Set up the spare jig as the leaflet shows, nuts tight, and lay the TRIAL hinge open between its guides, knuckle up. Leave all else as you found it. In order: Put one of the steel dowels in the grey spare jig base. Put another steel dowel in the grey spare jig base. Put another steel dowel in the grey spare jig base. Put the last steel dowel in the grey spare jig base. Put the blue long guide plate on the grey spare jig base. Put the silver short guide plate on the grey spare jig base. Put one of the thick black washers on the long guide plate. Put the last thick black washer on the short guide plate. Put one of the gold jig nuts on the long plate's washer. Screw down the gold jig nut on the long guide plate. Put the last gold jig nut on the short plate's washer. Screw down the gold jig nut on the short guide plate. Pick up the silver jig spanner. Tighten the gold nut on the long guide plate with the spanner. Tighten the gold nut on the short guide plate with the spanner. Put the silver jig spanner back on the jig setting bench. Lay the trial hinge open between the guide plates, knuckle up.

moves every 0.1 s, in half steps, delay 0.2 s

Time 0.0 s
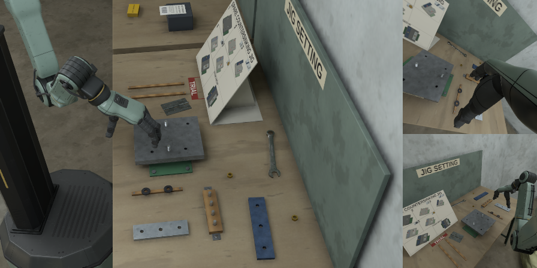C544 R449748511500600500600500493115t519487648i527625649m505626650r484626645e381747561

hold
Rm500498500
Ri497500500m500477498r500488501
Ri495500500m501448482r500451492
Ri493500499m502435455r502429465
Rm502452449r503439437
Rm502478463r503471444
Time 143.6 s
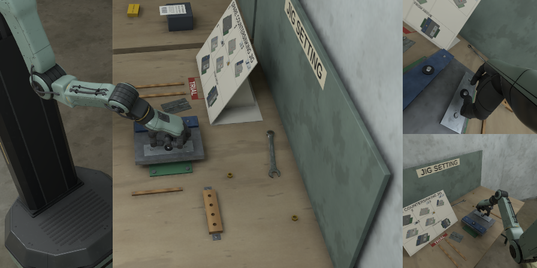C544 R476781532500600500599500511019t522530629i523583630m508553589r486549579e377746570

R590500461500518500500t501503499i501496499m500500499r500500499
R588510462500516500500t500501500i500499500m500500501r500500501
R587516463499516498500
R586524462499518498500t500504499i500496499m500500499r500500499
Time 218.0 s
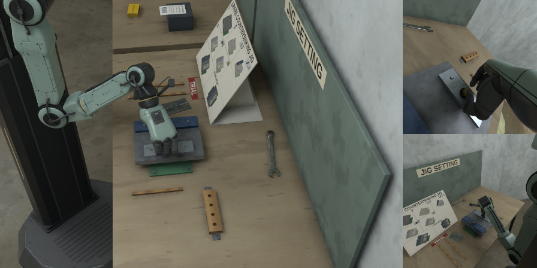C544 R471786531500600499547500412011t516535629i523577630m508553589r486548579e379770562

R499504524t506502498
R477500516t501501500
R464498501t499500500
R467500489t498500501i500499500
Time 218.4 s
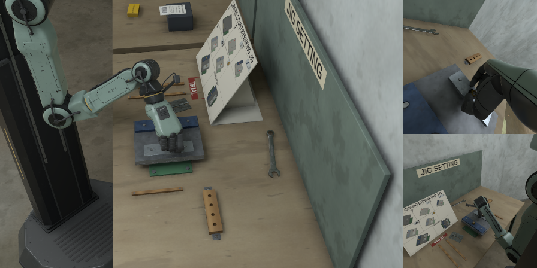C544 R474786536500600499547499412010t523535628i523577630m508553589r486548579e380770562

R476502478i500495498
R489502475i500495499
R497500481
Ri500499500
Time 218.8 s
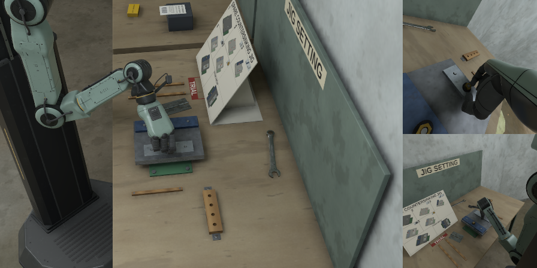C544 R468786533500600499547499412010t522536629i523578630m508553589r486548579e374770562

Ri500501501
hold
R502500499i500501500
R512500495
R524500491503500500500
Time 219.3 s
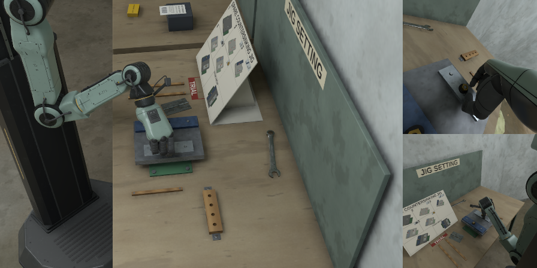C544 R468786532500600499547499412010t522536629i523577631m508553589r486548579e374770562

R530500498
R530500511
R525500523t504502498
R516500528t506503497
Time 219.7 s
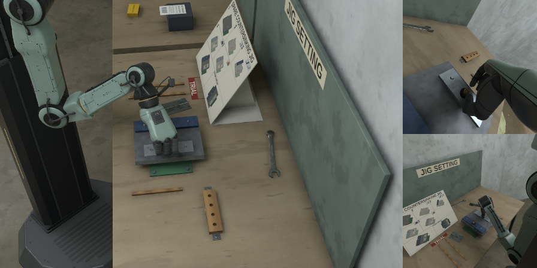C544 R471786531500600501547501412012t519534630i524577630m508553589r486548579e378770562

R497504524498502501500
R477500516t501500500
R466498503t500500501
R467500489t499500501
